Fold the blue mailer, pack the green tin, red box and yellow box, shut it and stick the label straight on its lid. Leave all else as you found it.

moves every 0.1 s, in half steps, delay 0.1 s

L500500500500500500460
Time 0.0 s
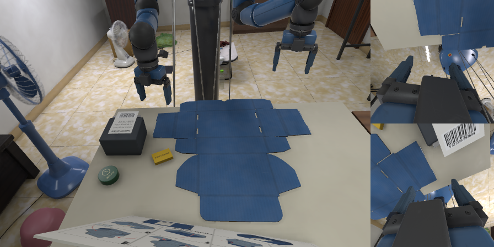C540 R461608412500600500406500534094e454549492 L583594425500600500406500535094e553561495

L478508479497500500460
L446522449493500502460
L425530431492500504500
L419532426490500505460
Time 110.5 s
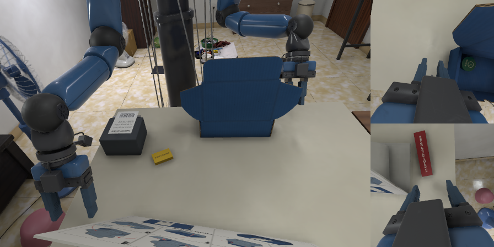C540 R427608306502591458400500496070e434552410 L577607391496586449400500508028e535560488

hold
R500498500
hold
hold
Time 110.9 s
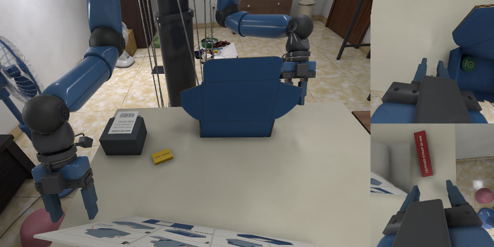C540 R427608306502591458400500496070e434552409 L577607391496586449400500508028e535560487

R500498500 L500498500
Re500514503 Le500512500
Re500524503 Le500522500
Re500526500 L500500500e501526498
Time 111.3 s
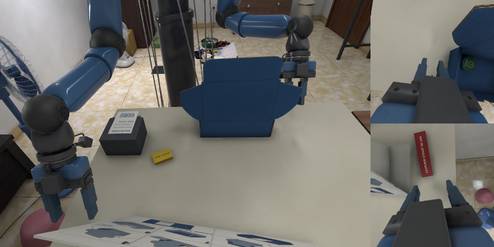C540 R427608306502591458400500496070e434555410 L577607391496586449400500508028e535563487

R500500500 Le501518498
hold
hold
hold
hold
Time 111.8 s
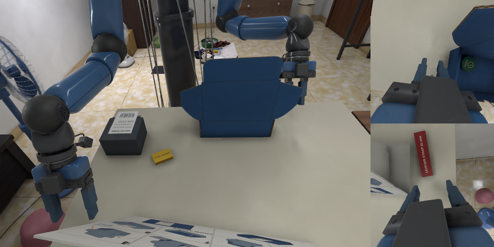C540 R427609305502591458400500496070e434557410 L577606391496586449400500508028e535565487

R505514478
R509530458
R511534449
R510534451497500500500
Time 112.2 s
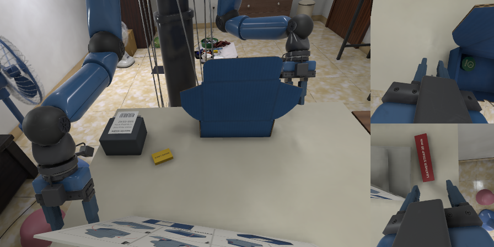C540 R429614298502591458400500495070e434552402 L577607391496586449400500508028e535565487

R507532461
R506530474
R504528483
R502528486
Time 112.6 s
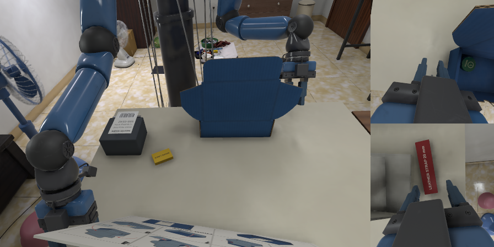C540 R430621291502590457400500496070e434546393 L577607391496586449400500508028e535565487

R502528486
R503526487
R504516493
R501504498
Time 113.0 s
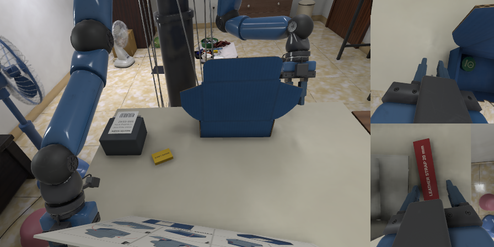C540 R430626288502590457400500496070e434541387 L577607391496586449400500508028e535565487

hold
R499500502500500500496
hold
hold
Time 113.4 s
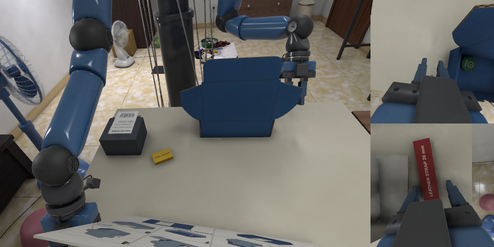C540 R430626289502590457400500496065e434541386 L577607391496586449400500508028e535565487

R500498500500500500496
hold
R500500500500500500496
hold
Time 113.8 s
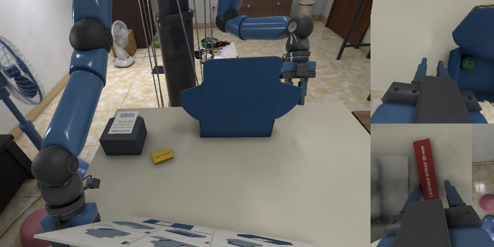C540 R430626289502590457400500496058e434541386 L577607391496586449400500508028e535565487

R500498500500500500496
hold
R500500500500500500496
hold
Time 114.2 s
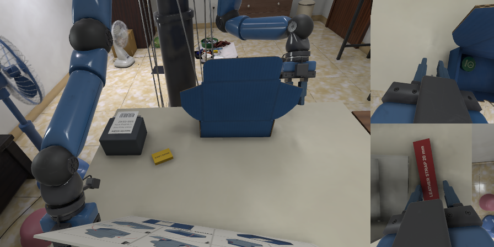C540 R430626288502590457400500496050e434541386 L577607391496586449400500508028e535565487

R500500500500500500496
hold
R500498500500500500496
hold
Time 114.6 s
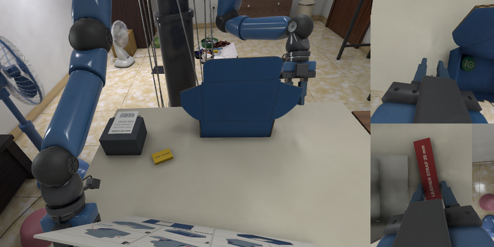C540 R430626288502590457400500496042e434540386 L577607391496586449400500508028e535565487

R499500502500500500496
hold
R500500500500500500496
hold
R502500501500500500496 L500500500
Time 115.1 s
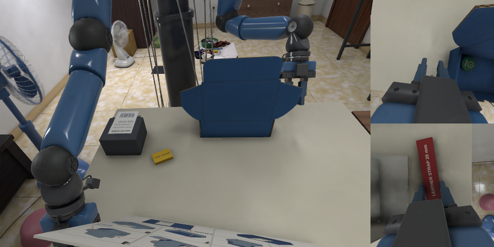C540 R430626288502590457400500496039e434540386 L577607391496586449400500508028e535565487

R502498501
R500486503500500500505
R498470506
R493464518
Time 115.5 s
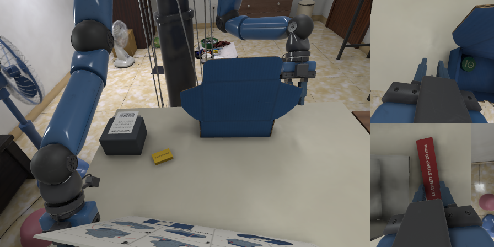C540 R430623289502590457400500496038e434543390 L577607391496586449400500508028e535565487

R488464529
R487466537
R489470535
R492482522
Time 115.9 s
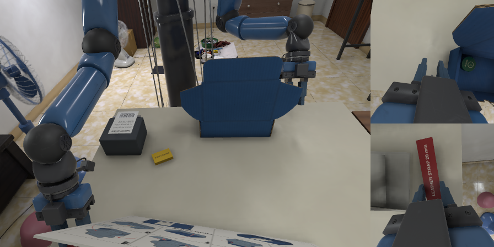C540 R428616296502590457400500496038e434552400 L577607391496586449400500508028e535565487

hold
hold
hold
R500500500
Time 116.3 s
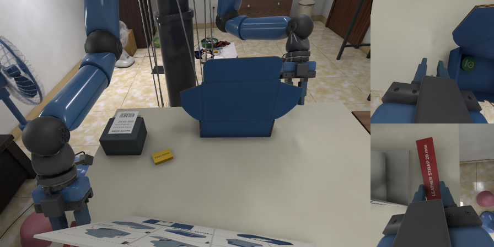C540 R427615297502590457400500496038e434552401 L577607391496586449400500508028e535565487

hold
R499498502
R497496503
R499498502
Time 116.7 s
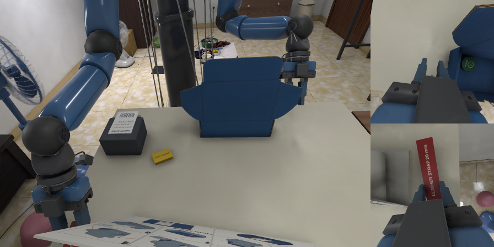C540 R427615298502590457400500496038e434552402 L577607391496586449400500508028e535565487

hold
hold
hold
R514484533487500497500
R527468567474500494500
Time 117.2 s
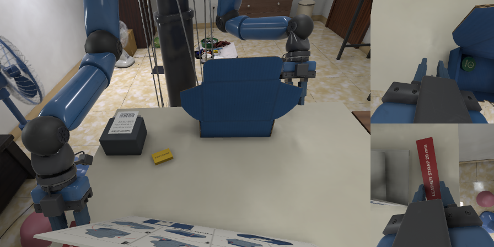C540 R427614298502590456400500496038e434555406 L577607391496586449400500508028e535565487

R533462585470500493500
R534456589468500491500
R535460592468498491500
R532464595472498492500
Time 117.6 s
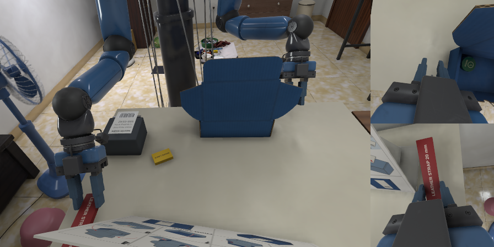C540 R435606317507577437400505495038e437565437 L577607391496586449400500508028e535565487

R527474601500490500500
R523484609533478510500
R517490616557472517500
R513494621563472519500
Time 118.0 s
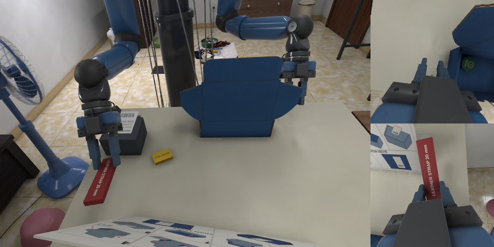C540 R441601340511583445401503484038e438566450 L577607391496586449400500508028e535565487

R514496619548476515500
R518498615529480509500
R522500613513484503500
R525500610503488500500
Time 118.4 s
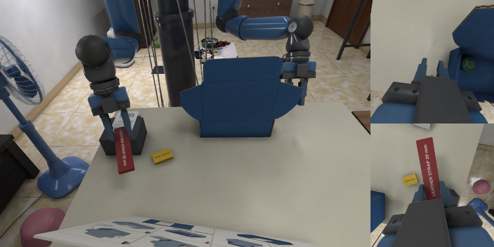C540 R444600365510596474405501468038e438565460 L577607391496586449400500508028e535565487

R526500609497490497500
R526502606495490496500
R527504604495490496500
R528504603497488497500
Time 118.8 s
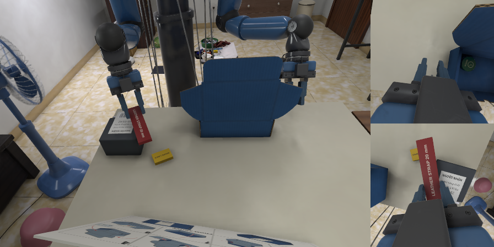C540 R450600389513595472408501461038e434558486 L577607391496586449400500508028e535565487

R530502594497488497500
R535502582495490496500
R541502572495488496500
R554502554495480496500
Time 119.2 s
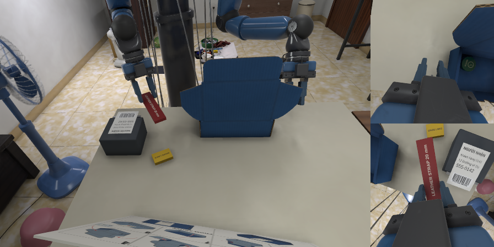C540 R458601409517594471412502453038e414547500 L577607391496586449400500508028e535565487

R566500540495472496500
R579500525498464496500
R597500506498454496500
R608498490497450497500
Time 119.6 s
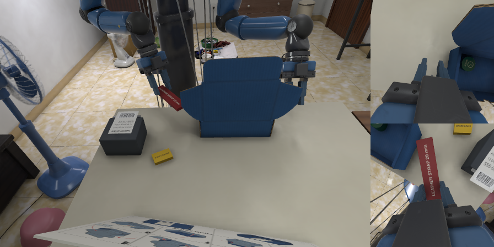C540 R473601416526593473425502434038e399550482 L576606391496586449400500508028e535565487

R612496479497450497500
R610496475498452499500
R606498474497454497500
R604498473497454497500
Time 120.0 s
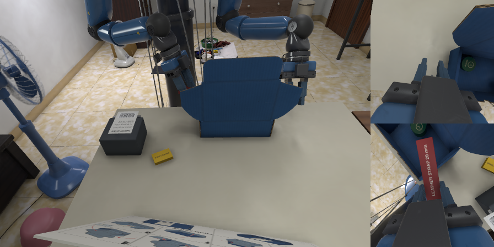C540 R498601411536592483455501411038e415561466 L577607391496586449400500508028e535565487

R603496472498452496500
R593502474498458496500
R571518481498470499500
R545538491498480499500
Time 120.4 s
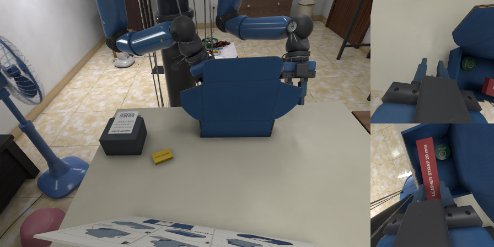C540 R519602405542591494486500401038e433566453 L577607391496586449400500508028e535565487

R518556497
R500570500
R496580502
R497572500
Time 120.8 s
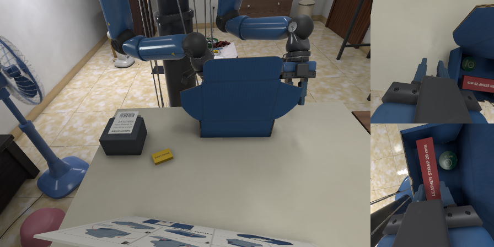C540 R523615404542591497493500400038e433566453 L577607391496586449400500508028e535565487

R500550500
R500528500500500500514
R500512500
hold
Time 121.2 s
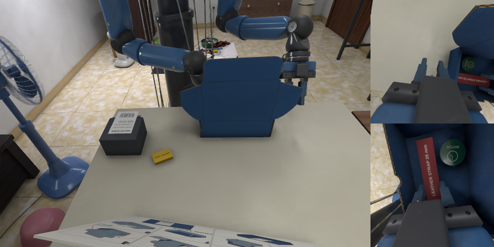C540 R523625404542591497493500400039e434566453 L577607391496586449400500508028e535565487

hold
hold
hold
hold
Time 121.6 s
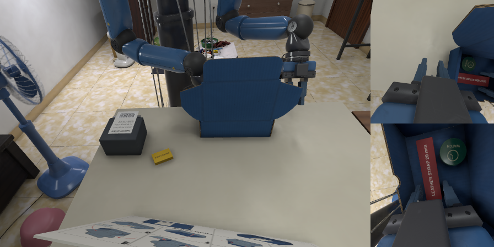C540 R523625404542591497493500400052e434566453 L577607391496586449400500508028e535565487

hold
R500460500
R500418500
R500404500
R494410500500500500537
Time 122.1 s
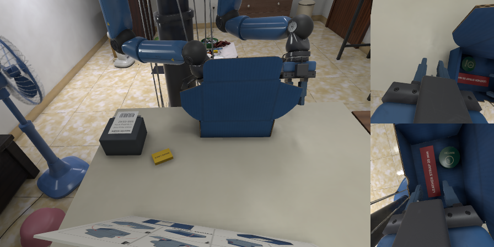C540 R523611404542590496493500400052e434566453 L577607391496586449400500508028e535565487

R473430498502508501500
R446452496502514504500
R419480497503522505500
R399502496505526507500
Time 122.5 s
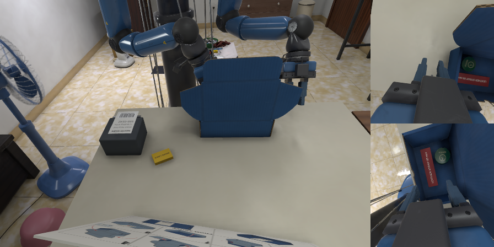C540 R512600404540591493482501402085e429565457 L577607391496586449400500508028e535565487

R393512493505528507500
R391512492503528505500
R391512492503530505500
R393512490505530507500
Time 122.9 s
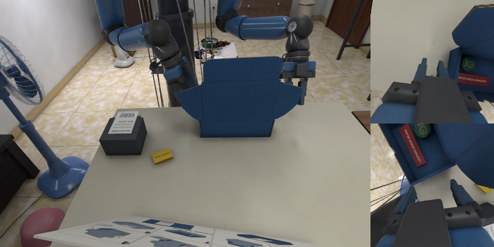C540 R488603402534593489461503408089e421561473 L577607391496586449400500508028e535565487

R397514476505532510500
R408518456505538510500
R432520429507544511500
R458520407507550514500
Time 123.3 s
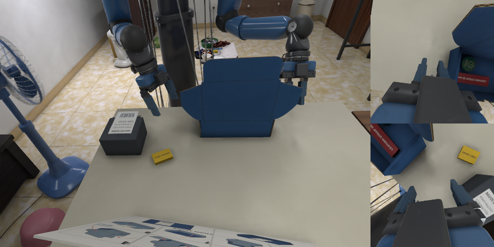C540 R469606393525596485437504423089e429561477 L577606391496586449400500508028e535565487

R483518396507548511500
R500516392505544510500
R505514392505542510500
R506512403505538510500
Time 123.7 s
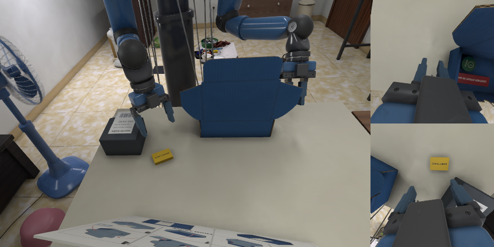C540 R467610370512598483414502449089e437566455 L577607391496586449400500508028e535565487

R505506441503524505500
R503500481
hold
hold
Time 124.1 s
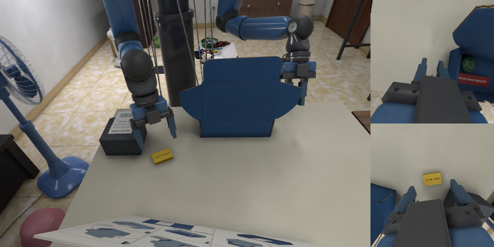C540 R467611362508598484409500459089e439566447 L577607391496586449400500508028e535565487

hold
R501528496500502500500
R502554494
R504558495502502501500
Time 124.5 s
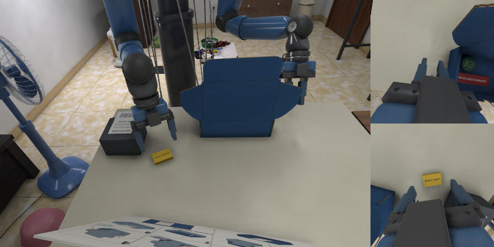C540 R468617362507598484408500460089e439566447 L577607391496586449400500508028e535565487

R503552497
R500542497499502502500
R500532500
R500518500
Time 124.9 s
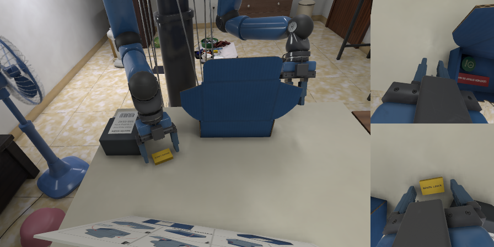C540 R468627361506599484408499461089e439566447 L577607391496586449400500508028e535565487

hold
hold
R499498502500500500496
hold
hold
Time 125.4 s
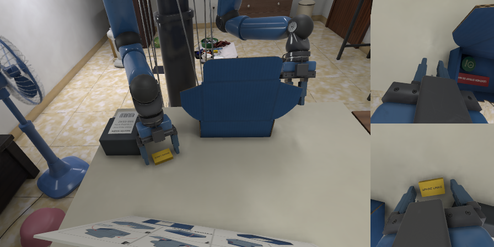C540 R468627361506599484408499461089e439566447 L577607391496586449400500508028e535565487

hold
R502500501500500500496
hold
R500500500500500500496
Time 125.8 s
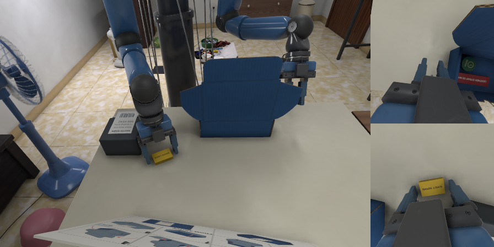C540 R468627361506599484408499461081e439566447 L577607391496586449400500508028e535565487

hold
R500500500500500500496
hold
R500498500500500500496
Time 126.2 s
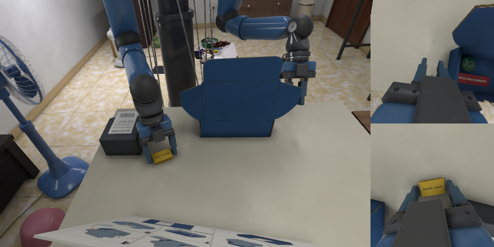C540 R468627361506599484408499461073e439566447 L577607391496586449400500508028e535565487

hold
R500500500500500500496
hold
R500500500500500500496
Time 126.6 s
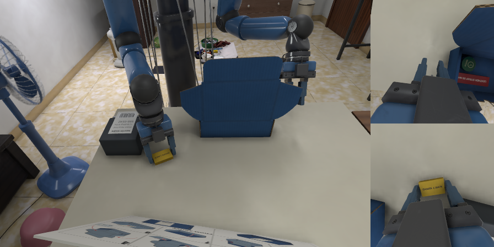C540 R468627361506599484408499461065e439566447 L577607391496586449400500508028e535565487

hold
R500498500500500500496
hold
R500500500500500500496
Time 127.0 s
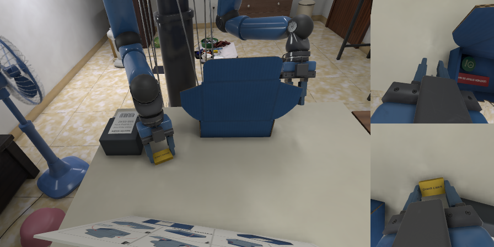C540 R468627361506599484408499461059e439566447 L577607391496586449400500508028e535565487

hold
R500494500500500500496
R500460500
R500432500500500500505
R500450500
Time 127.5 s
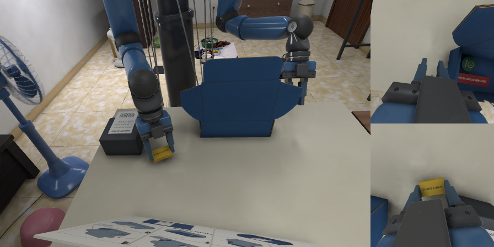C540 R468619361506598484408499461058e439566447 L577607391496586449400500508028e535565487

R500482500
hold
hold
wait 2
R495482543
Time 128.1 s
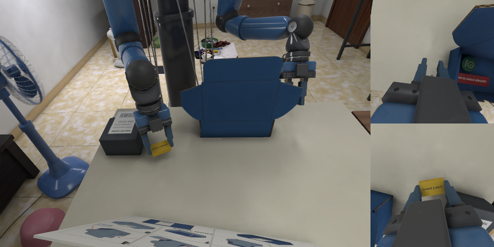C540 R468617361506599484408499461058e439566446 L577607391496586449400500508028e535565487

R490464586498502499500
R489458603498504499500
R491458603501504498500
R498458601503504500500
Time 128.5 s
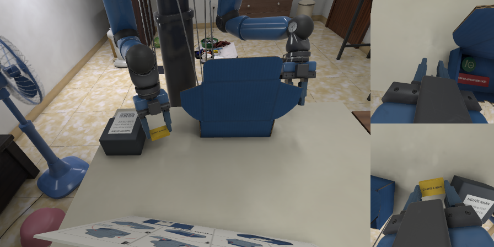C540 R466610379506598483407499463058e432564464 L577607391496586449400500508028e535565487

R513460593502506501500
R545468570500514500500
R577476545501524498500
R598488515501526498500
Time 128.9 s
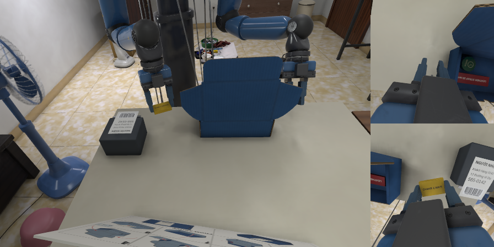C540 R473602397504598483404499471058e424563467 L577607391496586449400500508028e535565487

R606498493501524498500
R609500483501524498500
R608500481500524500500
R608500484500524500500
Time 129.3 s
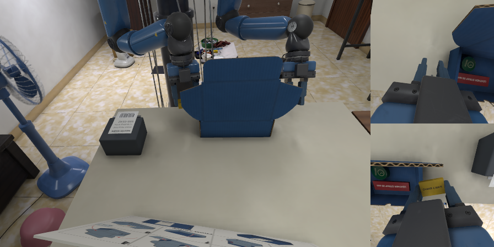C540 R496601395501598483401499490058e437566451 L577607391496586449400500508028e535565487

R602502484498524499500
R581514488500518497500
R555530491501512498500
R525550495
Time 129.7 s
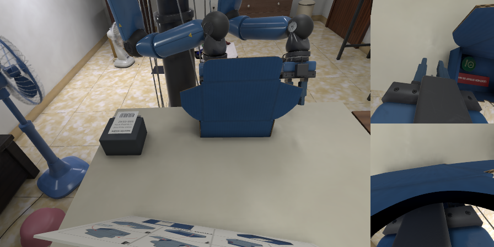C540 R516604391498598483400499506058e451565442 L577607391496586449400500508028e535565487

R507566498
R499576502
R499578502
R499560502
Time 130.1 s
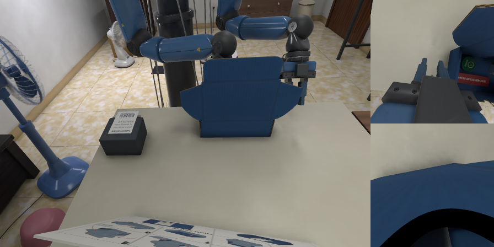C540 R518619391498599483400499507058e450565442 L577607391496586449400500508028e535565487

R500536500498500499514
R500516500
R500504500
hold
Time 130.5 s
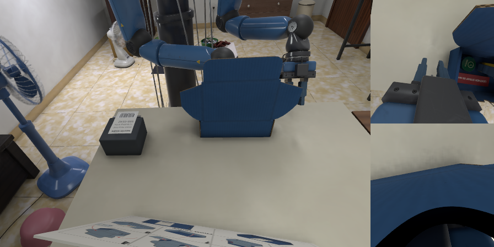C540 R518626391498598482400500507068e450565442 L577607391496586449400500508028e535565487

hold
R500500500
hold
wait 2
R500458500
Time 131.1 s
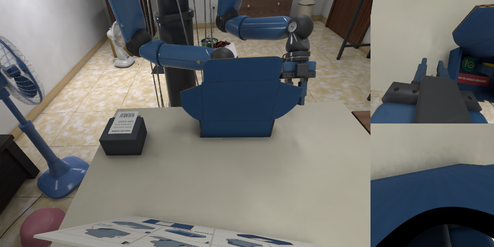C540 R518626391499598482400500507072e450565442 L577607391496586449400500508028e535565487

R500416500
R500404500
R496408502500498500460
R475422511500486497460
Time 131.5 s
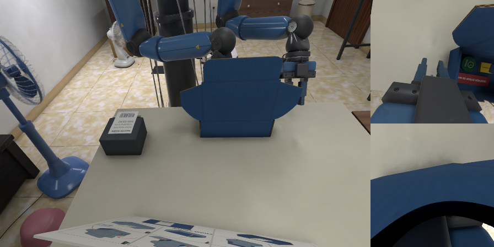C540 R517607391499598482400500506072e450565442 L577607391496586449400500508028e535565487

R452444522498472493460
R427470533496458489460
R410486539496448486460
R404492536496442483461
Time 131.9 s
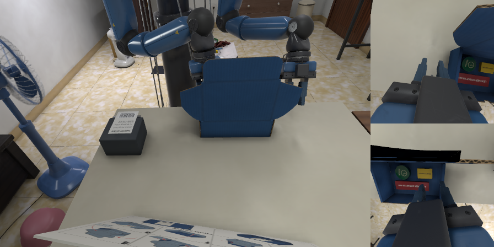C540 R503599398513597482403508476032e433566453 L577607391495586449400500508028e535565487

R407494526494440485500
R419492497494442485500
R433492464496448486500
R449496433496454489500
